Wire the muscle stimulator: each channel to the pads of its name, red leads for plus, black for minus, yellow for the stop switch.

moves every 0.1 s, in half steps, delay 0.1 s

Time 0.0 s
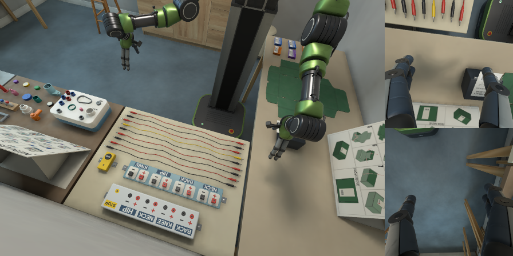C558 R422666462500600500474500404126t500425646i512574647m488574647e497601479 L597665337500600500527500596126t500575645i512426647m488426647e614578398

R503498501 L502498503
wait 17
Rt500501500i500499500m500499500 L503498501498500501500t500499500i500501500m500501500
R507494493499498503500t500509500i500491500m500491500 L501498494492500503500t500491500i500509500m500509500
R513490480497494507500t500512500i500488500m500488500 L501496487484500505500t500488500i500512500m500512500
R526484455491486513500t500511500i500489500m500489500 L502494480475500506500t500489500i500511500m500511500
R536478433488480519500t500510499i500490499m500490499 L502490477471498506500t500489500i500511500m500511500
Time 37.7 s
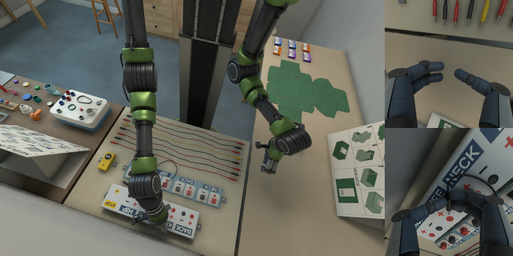C558 R478692266500600500456500590004t500489627i512510630m488510630e461605362 L587681314491595470528531591018t500518630i512484630m488483631e557619396

R499496506
R498490504
R499480503t500502499
R500464504
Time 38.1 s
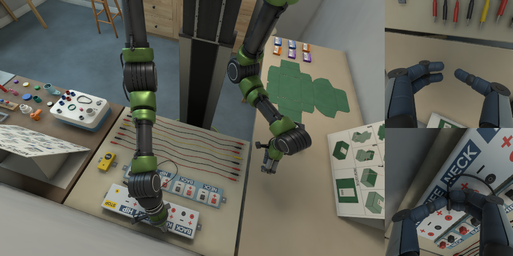C558 R478691266500600500456500590005t500488628i512510630m488510630e461605363 L587681314491595470528531591018t500518630i512484630m488483631e556619396

R500454507
R500462507t500502499
hold
hold
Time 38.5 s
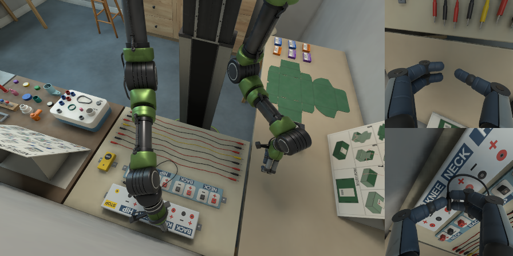C558 R478684267500600500456500590004t500489628i512510630m488510630e461607366 L587681314491595470528531591018t500518630i512484630m488483631e556619396

hold
hold
hold
R500490504496498500500
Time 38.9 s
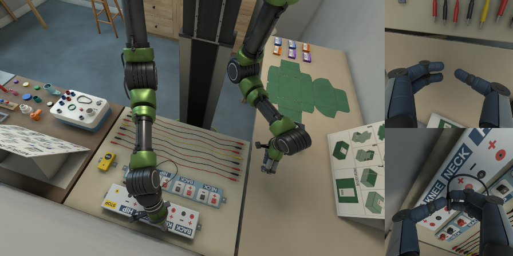C558 R478684267500600500456500590004t500489628i512510630m488510630e461607366 L587681314491595470527531591018t500518630i512484630m488483631e557619396

R499478506493498500500
R498462508486498500500
R497446511480498498500
R496424517473496498500
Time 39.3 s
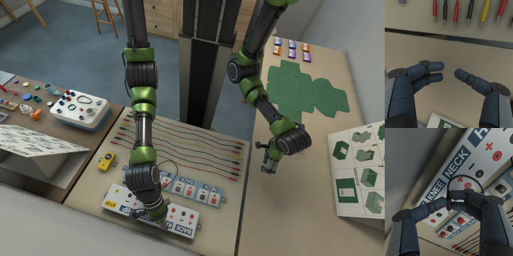C558 R478680267500600495455504589004t500489628i512510630m488510630e461609369 L587681314491595470528531591018t500518630i512484630m488483631e556619396

R496406519467496497500
R495392522466494498500
R493386523465494501500
R490384525466492502500
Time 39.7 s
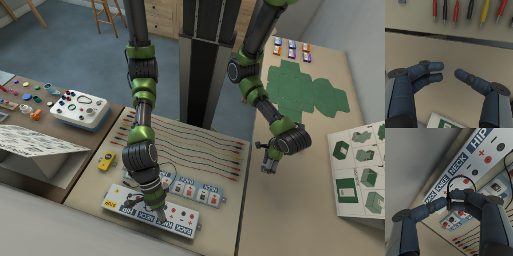C558 R478664270502597476453522586004t500489628i512510630m488510630e459615382 L587681314491595470527531591018t500518630i512484630m488483631e556619396

R486384527467490504500
R483384529471486506500
R481384531471486511500
R480384532472484513500
